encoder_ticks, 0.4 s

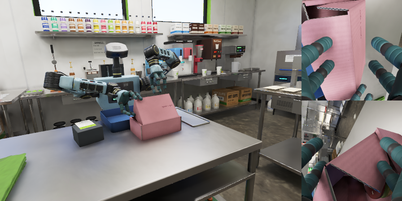R joints 121 44 -112 132 -151 63 78, 535 -59 156, 92 26 -30, -18 -40 -90, 73, tips 19 -45 131, 19 44 131, -19 45 130, -19 -45 131. L joints 137 32 -106 95 -71 83 55, 507 103 219, 42 -4 -91, 90 -7 42, 49, tips 19 33 131, 19 -33 131, -19 -33 131, -19 33 131. Torso joints 569. Base. Camera 1343 -354 390, -88 42 -24, 44 90 -5
3422,2546,772,3550,329,2767,2934,73,19,-45,131,19,44,131,-19,45,130,-19,-45,131,3606,2415,845,3133,1243,2994,2678,49,19,33,131,19,-33,131,-19,-33,131,-19,33,131,569,0,0,2048

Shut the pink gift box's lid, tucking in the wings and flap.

3421,2544,771,3550,326,2767,2936,73,19,-45,131,19,45,131,-19,43,131,-19,-42,131,3591,2424,828,3170,1218,2969,2719,49,19,33,131,19,-33,131,-19,-34,131,-19,33,131,569,0,0,2048
